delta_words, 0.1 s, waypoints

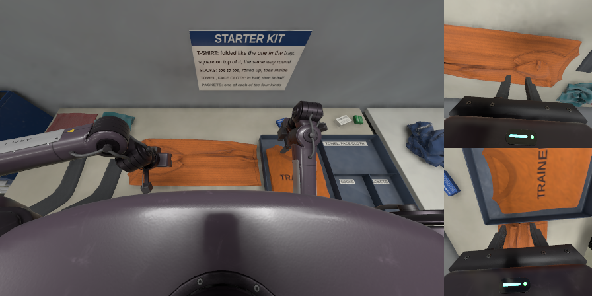R 260 567 301, -1 100 0, 0 0 -100, 50. L -230 553 216, -1 96 29, -100 0 -1, 30. Base. Head 0 63. Camera 761, 0 89 45, 100 0 0

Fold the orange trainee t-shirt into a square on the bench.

R left 2 up 1 tipaway 1 L left 2 tipaway 0 B500453500 E500500
